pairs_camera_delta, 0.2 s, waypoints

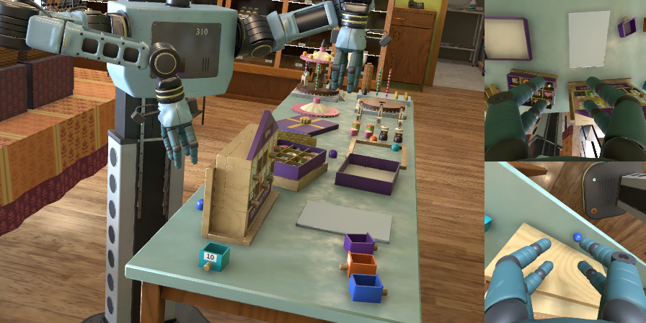R -133 -12 1370, 14 91 39, -35 -32 88, 36, tips 19 -26 131, 19 26 131, -19 26 131, -19 -26 131. L 248 -188 1474, -9 95 31, -33 27 -91, 54, tips 19 36 131, 19 -35 131, -19 -35 131, -19 36 131. Base. Camera 582, 9 -94 -32

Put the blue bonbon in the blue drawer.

R: position x=+37 y=+46 z=+69 rotation rx=-2.4 ry=+32.0 rz=+5.0 grip=+1 thumb thumb_x=+0 thumb_y=+0 thumb_z=+0 index index_x=+0 index_y=+1 index_z=+0 middle middle_x=+0 middle_y=+0 middle_z=+0 ring ring_x=+0 ring_y=+0 ring_z=+0 | L: position x=+2 y=-3 z=+1 rotation rx=+0.1 ry=+0.2 rz=-0.4 grip=-1 thumb thumb_x=+0 thumb_y=-1 thumb_z=-1 index index_x=+0 index_y=+0 index_z=+0 middle middle_x=+0 middle_y=-1 middle_z=+0 ring ring_x=+0 ring_y=-1 ring_z=+0 | base forward=+0 left=+0 turn_left=+0.0
